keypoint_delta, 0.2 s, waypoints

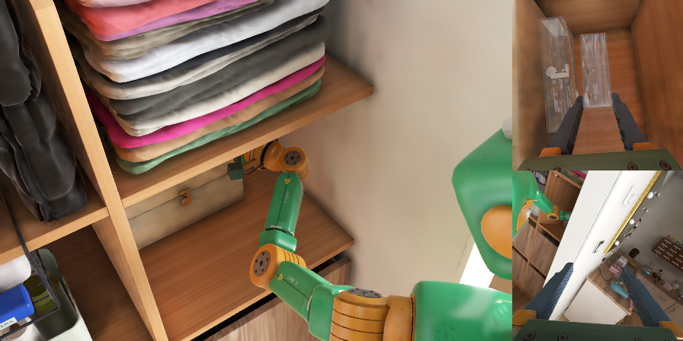R 612 598 453, -80 18 58, 47 -40 78, 80. L -150 650 825, -82 -1 57, 2 -100 1, 44. Camera 1891, -4 69 72, 100 5 0

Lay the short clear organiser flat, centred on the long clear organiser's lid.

R500500500500500500500500500 L498501501502502500501493501
